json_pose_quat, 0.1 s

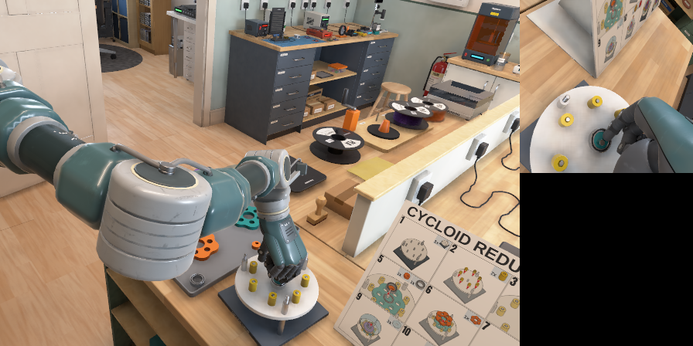R 422 -439 106, -3 30 -95, 7 -95 -31, 27, tips 15 17 125, 15 75 126, 7 43 74, -10 40 66, -22 39 60. Base. Camera -46 -775 659, 65 56 -51, 70 -70 12
{"arm": {"position": [0.422, -0.439, 0.106], "rotation": [0.155, -0.987, -0.039, 0.008], "gripper": 0.027, "thumb": [0.015, 0.017, 0.125], "index": [0.015, 0.075, 0.126], "middle": [0.007, 0.043, 0.074], "ring": [-0.010, 0.040, 0.066], "little": [-0.022, 0.039, 0.060]}, "base": [0.000, 0.000, 0.000]}

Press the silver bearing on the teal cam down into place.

{"arm": {"position": [0.422, -0.440, 0.107], "rotation": [0.156, -0.987, -0.039, 0.008], "gripper": 0.029, "thumb": [0.015, 0.016, 0.125], "index": [0.015, 0.078, 0.126], "middle": [0.006, 0.043, 0.074], "little": [-0.021, 0.039, 0.060]}}
